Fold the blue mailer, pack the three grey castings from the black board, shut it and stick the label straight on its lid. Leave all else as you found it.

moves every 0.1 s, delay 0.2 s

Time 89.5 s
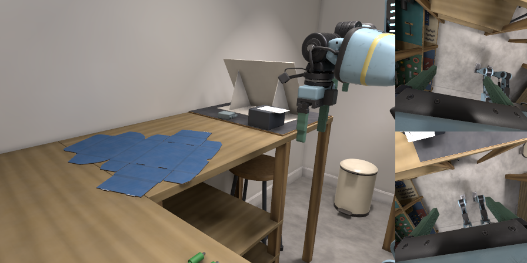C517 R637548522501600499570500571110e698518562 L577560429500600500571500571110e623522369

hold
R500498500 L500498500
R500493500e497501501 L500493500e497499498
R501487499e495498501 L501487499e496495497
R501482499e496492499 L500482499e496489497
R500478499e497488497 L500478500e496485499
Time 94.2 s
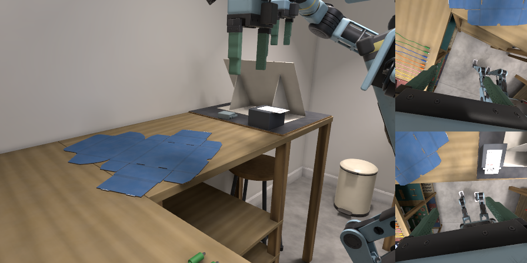C517 R569505499501600499556500583110e622484543 L526517397500600500557500582110e579484344

B536539524
B535538523
B534536522
B533534521
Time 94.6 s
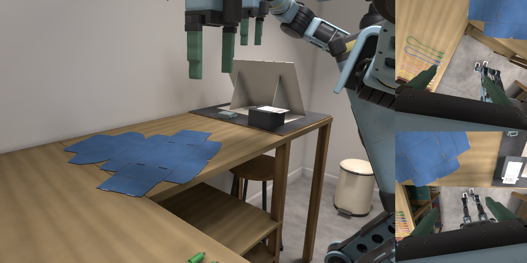C517 R543505486501600499550500587110e592484534 L508517381500600500550500586110e564484333

B531533520
B529531519
B527528517
B524525515
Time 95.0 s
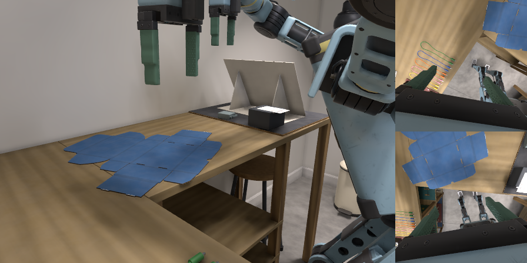C517 R520505473501600499544500590110e567484525 L492517366500600500545500589110e552484321

B521522514
B518519512
B515516510
B512513508
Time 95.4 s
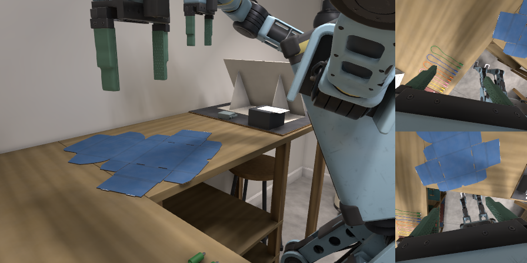C517 R504505463501600500539500592110e548484516 L481517354500600500540500591110e543484313

B509509506
B505505503
hold
hold
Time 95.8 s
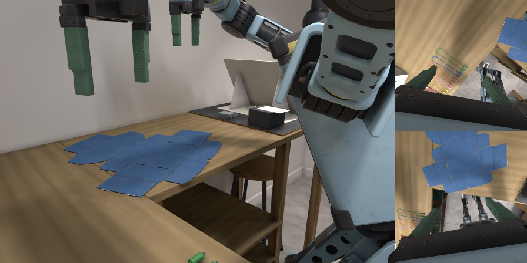C517 R496505456501600500537500593110e538484511 L476517348500600500538499592110e539484308

hold
hold
hold
hold
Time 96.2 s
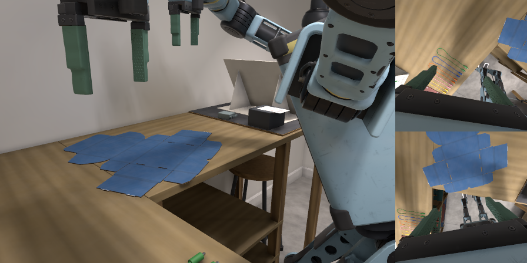C517 R496505457501600500537500593110e538484511 L476516348500600500538500593110e538484308

L500501499
L499503498501499500500
L498506495502498499500
L497509493503497499500
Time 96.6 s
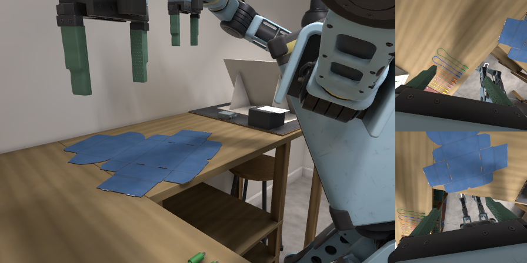C517 R496505456501600500537500593110e538484511 L476517347500600500538500593110e538484307

L496512491504496499500
L495516490504495499500
L494520490505494498500
L493524492505494497500
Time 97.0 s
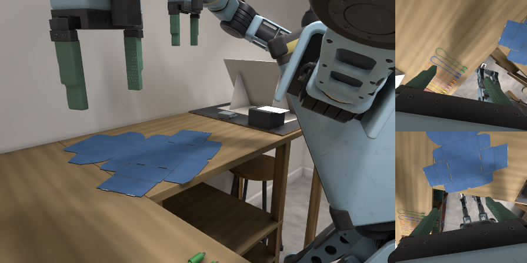C517 R496505456501600499537500593110e538484511 L474521345502600505534495594110e538489305

L492528494506494497500e492528494
L490531496506495497500e490534494
L489534500506496496500e487534497
L488537505505496495500e483533501
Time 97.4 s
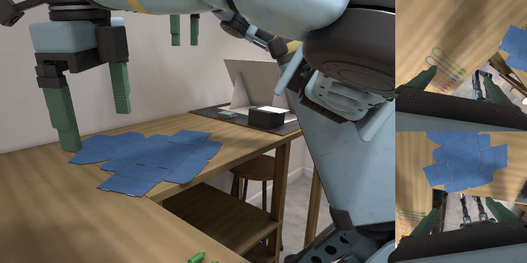C517 R496505456501600499537500593110e538484511 L472531341505599513524486596110e536499302

L487539512505497494500e481535503
L485539519505498494500
L483538527504499495500e474534511
L481537536504500495500e470530517
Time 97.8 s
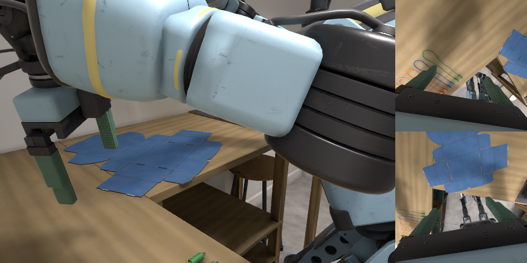C517 R496505456501600500537500593110e538484511 L467547343511597522517476596110e529514302

L477531546506501496500e468527522
L475526555507500497500e464524528
L475521562507500497500e465521532
L477515567507500498500e464514536
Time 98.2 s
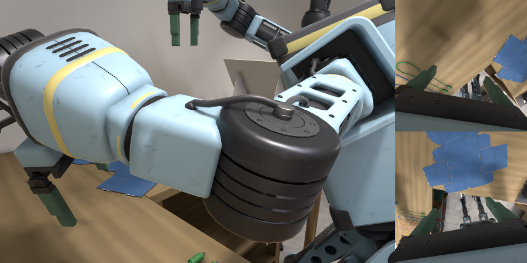C517 R496505456501600500537500593110e538484511 L458563358519594529515468593110e516528310

L478510569506501499500e465507539
L481506570504501499500e466502542
L484501570502501500500e469497544
L487498568500502502500e472492545
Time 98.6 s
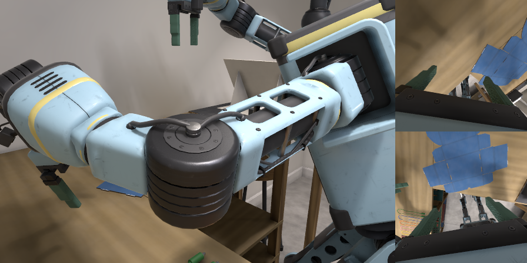C517 R496505456501600500537500593110e538484511 L448571387523590538514458590110e500535326

L490495564498502503500e476485544
L493494558496503504500e479482544
L495492548493504505500e484477541
L497493536491505506500e488477537
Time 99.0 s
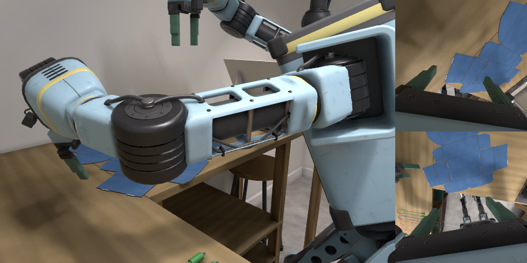C517 R496505456501600500537500593110e538484511 L442571416523590537517459589110e487531346

L497492527490505507500e492476532
L496492520489505508500e495476528
L495491515490504508500e496477526
L495490511491503507500e499479521
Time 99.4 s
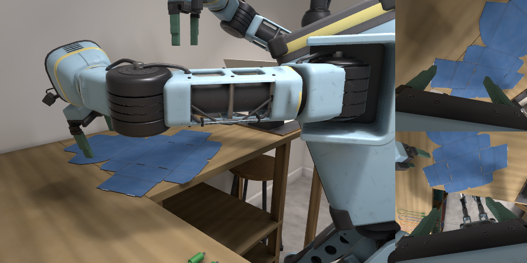C517 R496505456501600500537500593110e538484511 L441567434517596524527472592110e482521363

L495490508491502507500e500481519
L495491506492502506500e501483517
L495492505494501505500e501484515
L496492503495501504500
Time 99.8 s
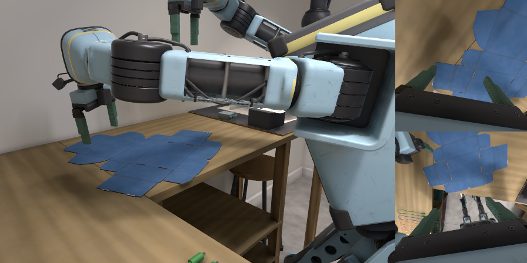C517 R496505456501600500537500593110e538484511 L438563439507599509534489593110e481512373

L498494502496501503500
L499497501498500502500
L499499501
hold
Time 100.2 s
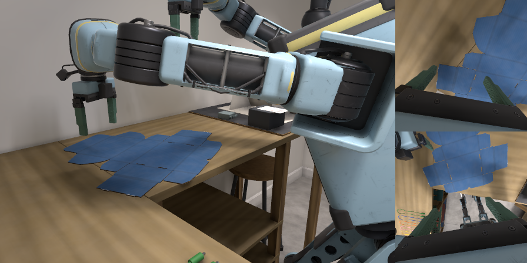C517 R496505456501600500537500593110e538484511 L437560441501600501536499593110e481507378

hold
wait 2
R500500499499501500500
R501501497498501499500
R502502495496502498500
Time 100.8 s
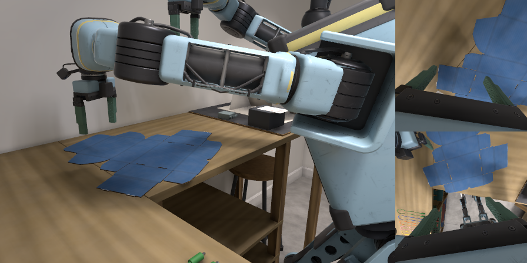C517 R496505456501600499537500593110e538484511 L437560441500600500536500593110e481507378

R503502493494503498500e501499504
R503502491493504497500e503497505
R504501490492504496500e501500504
R505501488490505495500e500503506
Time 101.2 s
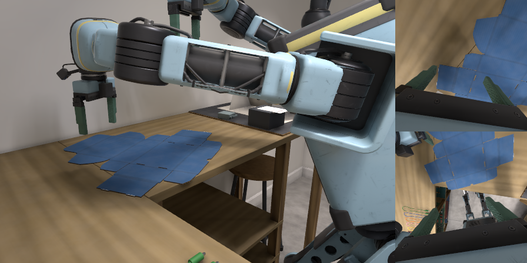C517 R497505454503600492541506591110e538484512 L437560441500600500536500593110e481507378

R506501486489507494500e500504507
R507499484488508493500e501502507 L500500500
R507497483486509491500e501503508
R508495482485511489500e502502509
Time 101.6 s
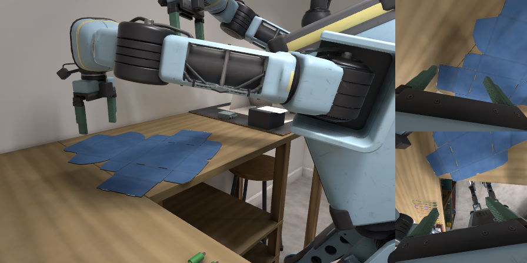C517 R499506448510597477550515585110e538485514 L437560441500600500536500593110e482506378

R508493481484512487500e502503510
R508489481483513486500e502503511
R508486481483515483500e502504512
R507482481482516481500e501504511
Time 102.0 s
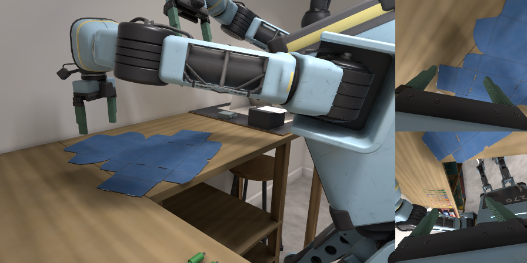C517 R503503440520586453567523571110e539485518 L437559441500600500536500593110e481507378

R504477482482516479500e503503511
R501476485482517476500e503504512
R498470487481518473500e503504513
R494468490481519470500e503506514
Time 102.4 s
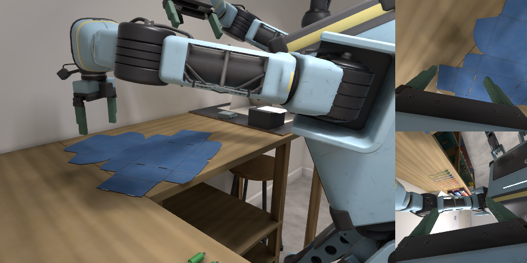C517 R505494432528563428587515547110e540487523 L437560441500600500536500593110e481507378

R488467494481519468500e504507515
R482465499481519465500e504506514
R477464504481519463500e504506514
R471467510481518461500e505507515
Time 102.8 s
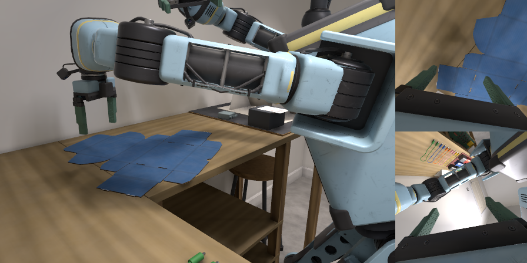C517 R501480428525527407596480520110e541489528 L437560441500600500536500593110e482507378

R465470516480517458500e506506515
R458476522480517456500e506507515
R454483528479516455500e507508516
R451489533478515454500e507507515
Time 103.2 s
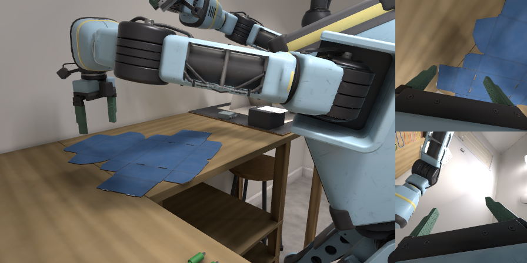C517 R487466434503489401571430509110e544491535 L437560441500600500536500593110e482506378

R449498538478515453500e507508515
R448508542478514452500e506507513
R449521545477514451500e507508514
R451531548476515452500e508506513 Le501498499
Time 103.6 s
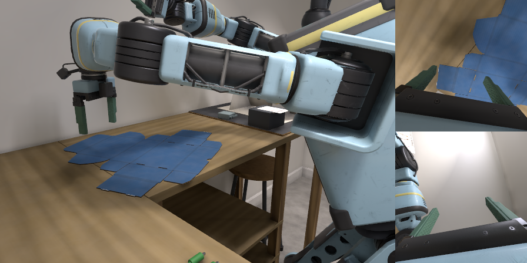C517 R466464449465470411513405527110e547494541 L437560441500600500536500593110e482506378

R454542549476516452500
R458555550477517451500
R465561550479518453500
R473569549482519455500
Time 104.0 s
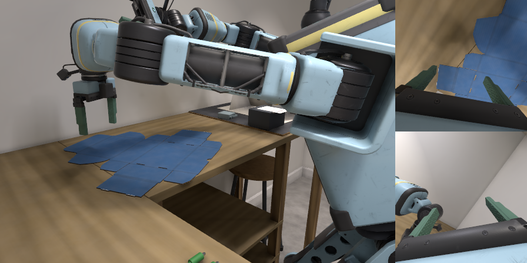C517 R445480470427483434459433562110e550497546 L437560441500600500536500593110e481507378

R482571546485520458500
R491571543488520460500e500504503
R499569541492519463500e499500500
R506563538495518466500e498497498
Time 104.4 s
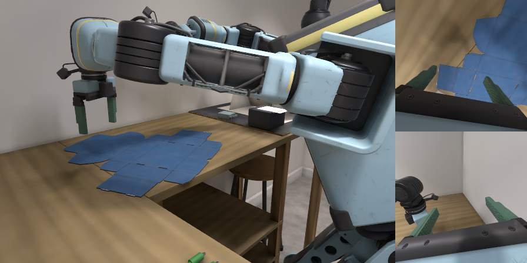C517 R435510490413523457453485587110e552498549 L437560441500600500536500593110e482506378

R512561535497518468500e497498496 Le500501499
R516551533499517471500e497497495
R521544531500515473500e497496495
R524537528501514474500e496496494
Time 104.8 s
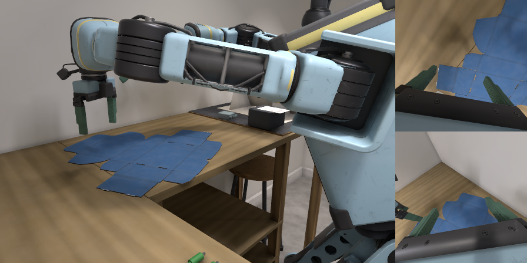C517 R438538507425562477478510597110e551498549 L437560441500600500536500593110e482506378

R525533525501513476500e495499494
R526529522501512478500e496499495
R526523520501512479500e497499495
R525516518501511481500e498496494
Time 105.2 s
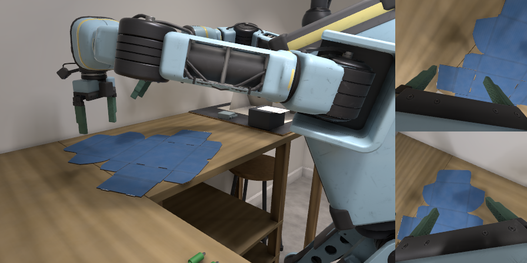C517 R449554518450586490503513599110e550497547 L437560441500600500536500593110e482505378

R525515515501509483500e496498495
R524510513501508484500e498498496
R522507511501508486500e498497496
R520508509501507487500
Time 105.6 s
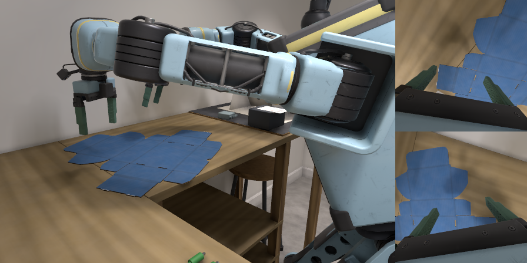C517 R460561526475597497521509597110e549497545 L437559441500600500536500593110e482506378

R516503507501506490500
R514502506500505491500
R512501505500503493500
R509501503500502494500
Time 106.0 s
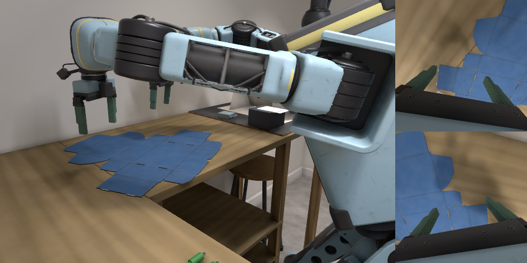C517 R468563530492600500532503595110e548496544 L437560441500600500536500593110e482506378

R506501502500502496500e498498497
R503501501500502498500
hold
hold
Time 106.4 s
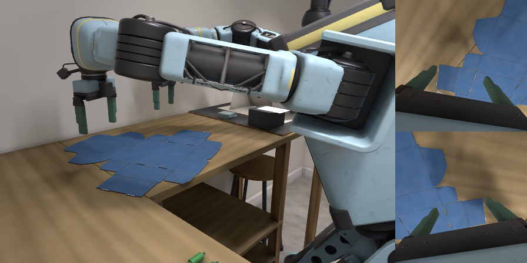C517 R472563531499600500536501593110e547496543 L437559441500600500536500593110e482505378

hold
R500506500500500500460 L500509500500500500460
R500512500500500500460 L500519500500500500460
R500515500500500500460 L499524500500500500460
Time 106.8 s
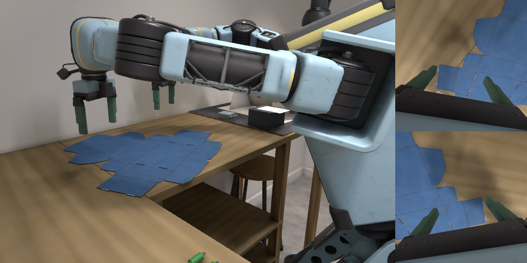C517 R472564531500600500536500593110e547496543 L437560441500600500536500593110e482505378

R500513500500500500460 L499521500500500501460
R500508500500500500460 L500513500500501500460
R500502500500500500460 L500504500500501500460
R500499500500499500460 L500500500500500500460
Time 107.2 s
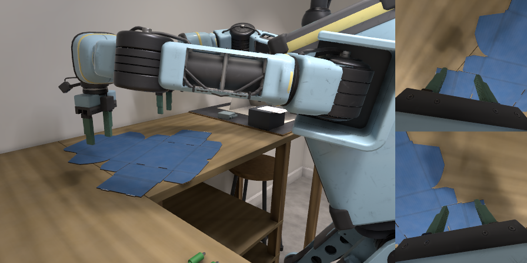C517 R472570531500600500537500593054e547499544 L437569441500600500536500593057e481510377

R500500500500499500467 L500500500500500500465
hold
hold
hold
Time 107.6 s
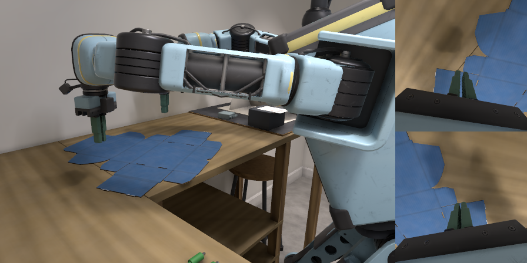C517 R472570531500600500536500593000e547499544 L436570441500600500536500593000e481511378

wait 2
R500513499 L500513499
R499526499 L500527498
R499533499e494514498 L500533498
R499530499e495512498 L500530499
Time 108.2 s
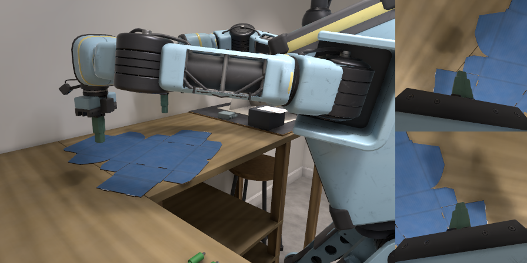C517 R472571531500600500536500593000e547500544 L437571441500600500536500593000e481511377

R500527499e495512498 L500527499
R500523500 L500524499
R499517500 L499518499
R500514499 L500515499
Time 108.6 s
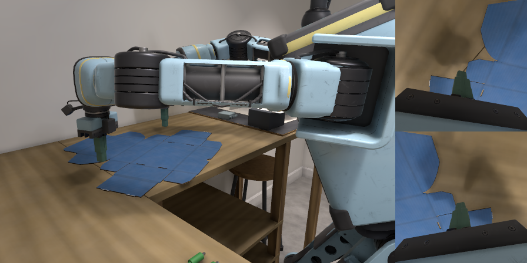C517 R472585530500600500536500593000e544506543 L437585440500600500536500593000e480518377

R500512499 L500512500
R500512500 L500511500500499500500
L500507500
hold
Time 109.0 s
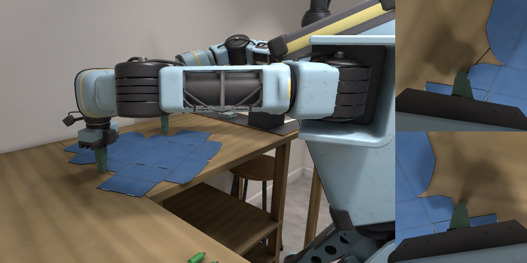C517 R472591530500600500536500593000e543510543 L437592440500600500536500593000e480522377

hold
R499502497 L501501504
R498500494 L502500507
R497500492 L503500508
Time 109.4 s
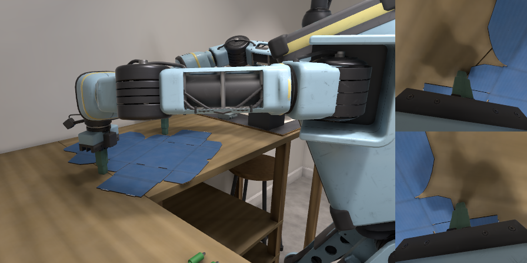C517 R472592530500600500536500593000e543511543 L437593440500600500536500593000e480523378

R497499494 L502499506
R498494496 L501495504e500494503
R498488495 L502489504
R498482493 L503482507
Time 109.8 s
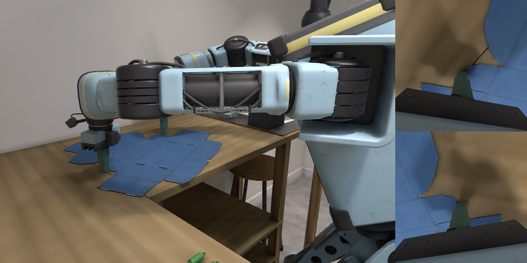C517 R471592528500600500536499593000e542511542 L437593442500600499535501593000e480523379

R497479491 L504479509
R495479487 L506478513
R494480483e495489490 L507480517
R492483480e493489486 L508483520
